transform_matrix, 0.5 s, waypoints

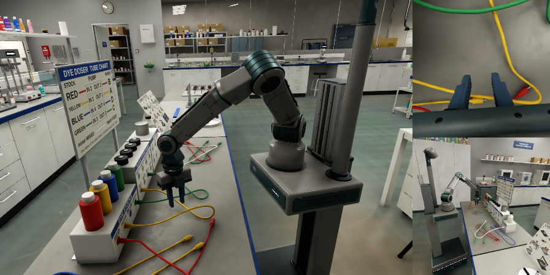R 537 102 88, -1 4 -100, -94 -34 0, 31. Base. Camera 581 835 599, -20 -91 -35, -97 22 -3
matrix: 0.339 -0.941 -0.010 0.537 -0.940 -0.340 0.036 0.102 -0.037 -0.002 -0.999 0.088; gripper: 0.031
base: 0.000 0.000 0.000

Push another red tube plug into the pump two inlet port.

matrix: -0.206 -0.977 -0.056 0.466 -0.946 0.213 -0.245 0.153 0.251 0.002 -0.968 0.084
